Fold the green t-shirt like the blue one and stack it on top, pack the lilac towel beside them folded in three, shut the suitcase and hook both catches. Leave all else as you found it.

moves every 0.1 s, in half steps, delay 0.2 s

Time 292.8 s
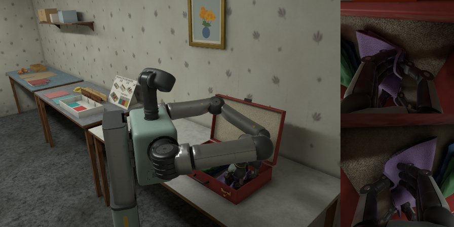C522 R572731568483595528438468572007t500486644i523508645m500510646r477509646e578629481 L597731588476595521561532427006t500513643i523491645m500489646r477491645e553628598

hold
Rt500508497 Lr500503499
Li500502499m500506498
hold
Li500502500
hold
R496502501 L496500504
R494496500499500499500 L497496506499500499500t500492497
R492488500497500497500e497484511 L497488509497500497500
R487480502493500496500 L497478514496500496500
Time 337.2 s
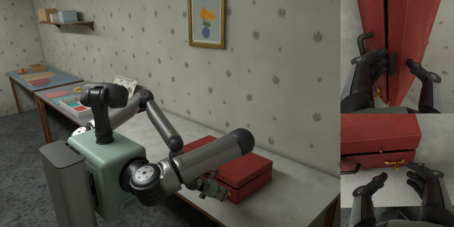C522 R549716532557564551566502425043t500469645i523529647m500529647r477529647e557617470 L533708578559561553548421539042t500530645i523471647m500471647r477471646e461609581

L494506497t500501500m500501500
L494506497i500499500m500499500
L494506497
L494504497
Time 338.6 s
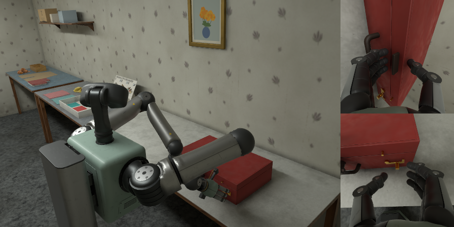C522 R549716532557564551566502425042t500469645i523530647m500529647r477530647e557617470 L531711577559561553547421539043t500532645i523472647m500471647r477471646e463611580

Rt500505501i500506501m500498501r500506501
Rt500506500i500506501m500498501r500506501
Rt500506499i500506500m500497500r500506500 Lt500496500
Rt500507499i500506500m500496500r500506500
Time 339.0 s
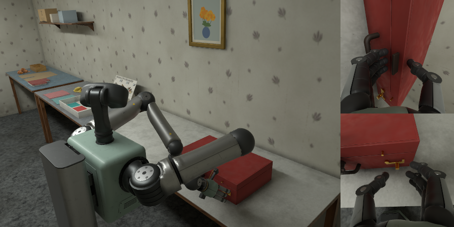C522 R549716532557564551566502425035t500474647i523538648m500527648r477538648e557617470 L531711577559561553547421539042t500531645i523472647m500471647r477471646e463611580

Rt500506499i500506500m500496500r500506500
Rt500506500i500506500m500496500r500506500 Lt500495499
Rt500506500i500506500m500496500r500506500
Rt500506500i500506500m500496500r500506500
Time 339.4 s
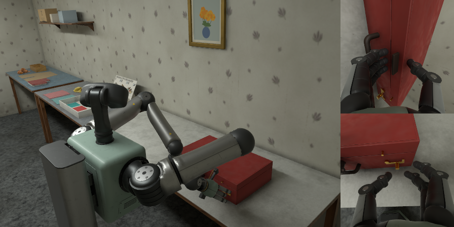C522 R549716532557564551566502425024t500480646i523545648m500522648r477545648e557617470 L531711577559561553547421539042t500531645i523472647m500471647r477471646e463611580

Rt500505499i500506499m500496499r500506499
Ri500520496m500491498r500520496
R497500500i500520496r500520496
R497502500i500517496r500517496
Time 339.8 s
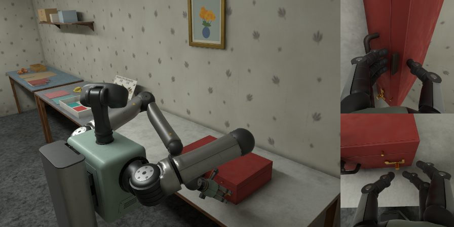C522 R549716532557564551566502425013t500486645i523555648m500517647r477554648e557617470 L532711577559561553547421539042t500531645i523472647m500471647r477471646e463611580

R499506501i500512497r500512497e507516490
R500508503i500509498m500499500r500509498e511526486 Lt500495500
R500510503i500507499r500507499e511530486
R500512503i500506499r500506499e511528486
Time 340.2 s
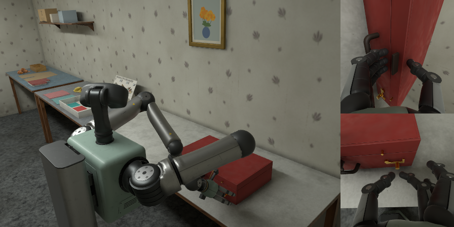C522 R549717532557564551566502425007t500487645i523574644m500511646r477574643e558620469 L532711577559561553547421539042t500531645i523472647m500471647r477471646e463611580

R500516503i500506498r500506498e511530483
R501518504i500507498r500507498e511530483
R501518504i500507498r500506498e511530483 Lt500495499
R501518504i500506498r500506498e510526484
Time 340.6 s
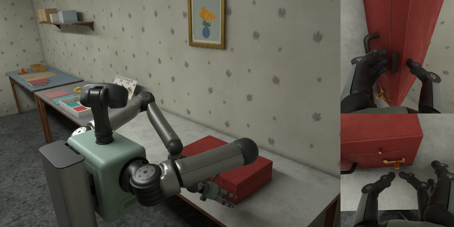C522 R550721533557564551566502425007t500487645i523582642m500511647r477582642e560627466 L531711577559561553547421539041t500530645i523472647m500471647r477471646e463611580

R501518504i500507497r500506497e505518489
R500518506r500506497e504512496
R499516504i500503498r500504498
R500514503
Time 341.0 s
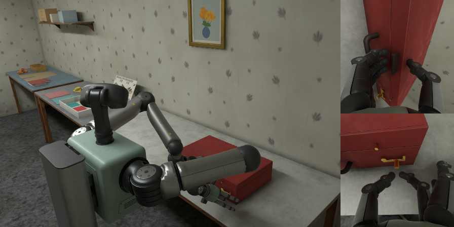C522 R551725534557564551566502425007t500487645i523591638m500511647r477590638e561631464 L532711577559561553547421539041t500530645i523472647m500471647r477471646e463611580

R500512503e503510494 Lt500495498
R499508504e505514491
R499506501e505514489
R499502501e504510490
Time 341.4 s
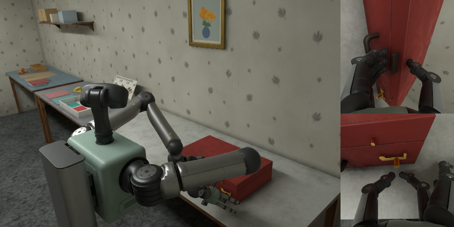C522 R552728535557564551566502425007t500487645i523592638m500511647r477592637e562633463 L532711577559561553547421539041t500530645i523472647m500471647r477471646e463611580

Re503506494 Lt500495499
hold
hold
R500500503
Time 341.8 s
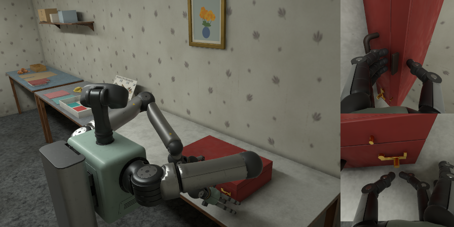C522 R552729535557564552566502425007t500487645i523592637m500511647r477592637e562635461 L532711577559561553547421539041t500530644i523472647m500471647r477471646e463612580

R503498506
R507496507 Lt500494500
R510496510
R513496512e503496494
R512496511e503502489
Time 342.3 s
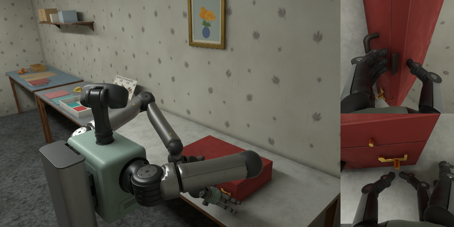C522 R553729536557564552566502425007t500487645i523592637m500511647r477592637e562634461 L532711577559561553547421539041t500530645i523472647m500471647r477471646e462612580

R509498508e504508487
R504498507e503510489
R501496504e501506493 Lt500495499
R499492501
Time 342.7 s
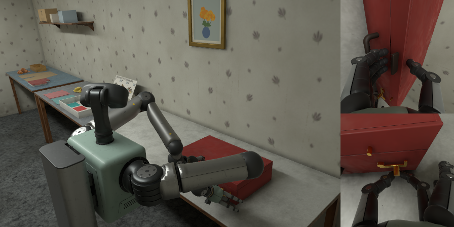C522 R556729539557564551566503425007t500487645i523592637m500511647r477592637e563635458 L532711577559561553547421539041t500530645i523472647m500471647r477471646e463611580

R497490500
R497490500
R499490499
R499488499t500501500
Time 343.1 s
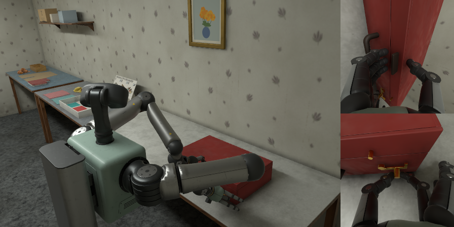C522 R556728539557564552566502425007t500487645i523592637m500511647r477592637e563635457 L532711577559561553547421539041t500530645i523472647m500471647r477471646e463611580

R497488500
R496488501t500502500
R496488501t500503499m500499500
R497488500m500497499
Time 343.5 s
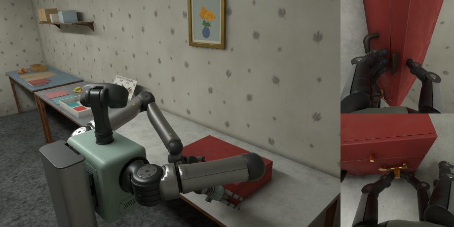C522 R557726539557564552566503425008t500486645i523592637m500512647r477592637e563634457 L532711577559561553547421539041t500530645i523472647m500471647r477471646e463611580

R497490503m500496499 Lt500495498
R497490503m500494498
R494488503m500493497
R494488503
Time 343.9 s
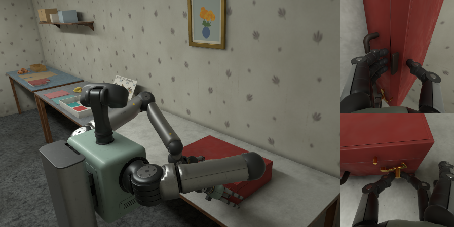C522 R556724539557564552566503425008t500488645i523592637m500513647r477592637e563634457 L532711577559561553547421539041t500530645i523472647m500471647r477471646e463611580

R494490503 Lt500495499
Rt500499500m500501501
R496496501m500504502
Rm500506503
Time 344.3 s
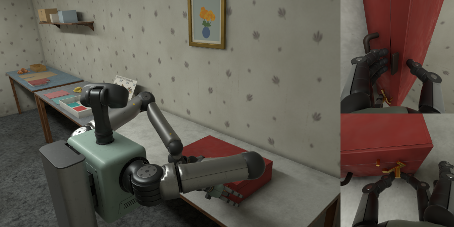C522 R556722540557564552566503425003t500489644i523592637m500509645r477592637e563633458 L532711577559561553547421539041t500530644i523472647m500471647r477471646e463611580

Rm500503501
Rm500499499 Lt500495500
hold
R497496500
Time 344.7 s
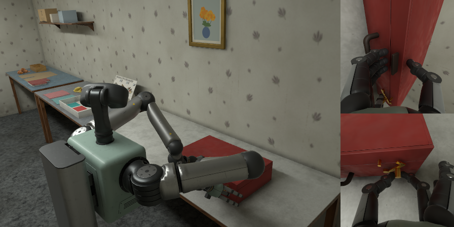C522 R556722540557564552566503425007t500487645i523592637m500512647r477592637e563633458 L532711577559561553547421539041t500530645i523472647m500471647r477471646e463611580

hold
R497494503
R497494503
R494492503m500499500
R493490504m500498500
